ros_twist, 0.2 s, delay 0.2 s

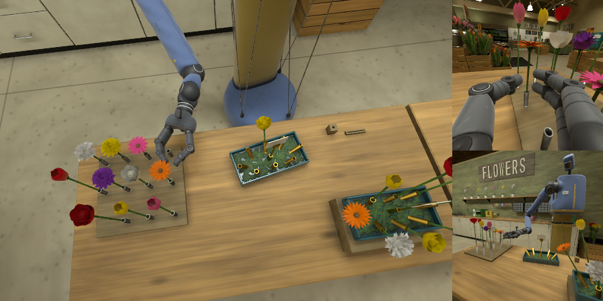R 559 -657 925, 86 -51 -5, -51 -86 -1, 17, tips 0 -21 176, 15 19 178, -15 19 178. Base. Camera 869 -557 1711, -33 11 -94, 33 95 -1

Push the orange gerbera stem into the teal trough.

twist: {linear: {x: 0.075, y: -0.041, z: 0.002}, angular: {x: 0.00, y: 0.00, z: 0.00}}
gripper: {position: 0.017}
thumb: {thumb_x: 0.000, thumb_y: 0.000, thumb_z: 0.000}
index: {index_x: 0.000, index_y: 0.000, index_z: 0.000}
middle: {middle_x: 0.000, middle_y: 0.000, middle_z: 0.000}
cmd_vel: {linear: {x: 0.000, y: 0.000}, angular: {z: 0.00}}
